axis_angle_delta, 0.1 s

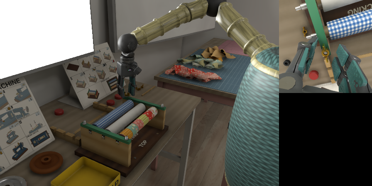R 701 -23 898, 0 0 -100, 44 90 0, 42. Base. Camera 19 851 1394, 52 -75 -41, -81 -59 4

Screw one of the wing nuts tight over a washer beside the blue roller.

position: 0.0 -0.1 0.0; rotation: 0.01 0.01 -1.00 2.5; gripper: 0.8
base: 0.0 0.0 0.0
